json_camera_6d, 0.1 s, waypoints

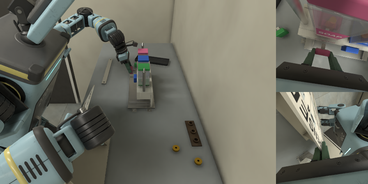R -178 119 579, -41 22 88, -87 -39 -30, 3. L -48 -141 1172, 34 75 56, 0 60 -80, 43. Base. Camera 690, 0 -80 -60
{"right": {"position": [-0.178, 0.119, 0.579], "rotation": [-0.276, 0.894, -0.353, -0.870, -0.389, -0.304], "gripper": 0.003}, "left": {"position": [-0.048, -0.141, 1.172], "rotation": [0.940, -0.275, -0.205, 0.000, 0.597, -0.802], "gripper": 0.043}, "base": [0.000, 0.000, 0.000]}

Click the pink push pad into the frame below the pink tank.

{"right": {"position": [-0.178, 0.118, 0.579], "rotation": [-0.271, 0.892, -0.362, -0.870, -0.388, -0.305], "gripper": 0.000}, "left": {"position": [-0.046, -0.140, 1.173], "rotation": [0.939, -0.275, -0.206, 0.000, 0.598, -0.801], "gripper": 0.033}, "base": [0.000, 0.000, 0.000]}
